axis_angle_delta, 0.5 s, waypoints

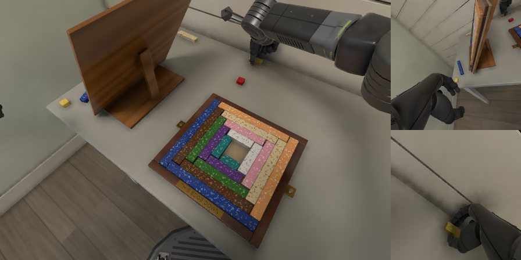R 745 -136 820, 6 -3 -100, 87 -49 7, 30, tips 15 25 124, 23 69 126, 6 69 125, -10 40 66, -22 40 60. L 305 412 974, 0 0 -100, -100 0 0, 34, tips 15 -23 124, 24 -71 125, 6 -72 125, -10 -40 66, -22 -39 60. Base. Head 6 47. Camera 158 11 1239, 54 7 -84, 10 -99 -2

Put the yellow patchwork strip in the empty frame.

right position: 0.0 0.0 -0.3; rotation: 0.64 0.61 0.47 0.6; gripper: 0.5; thumb: 0.0 0.4 0.0; index: 0.0 -0.8 0.0; middle: 0.1 -0.4 0.0; ring: 0.0 0.0 0.0; little: 0.0 -0.1 0.0
left position: 0.0 0.0 0.0; gripper: 3.4; thumb: 0.0 0.1 0.0; index: 0.0 0.1 0.0; middle: 0.0 0.1 0.0; little: 0.0 0.0 0.0
base: 0.0 0.0 0.0
head: 0.6 0.1
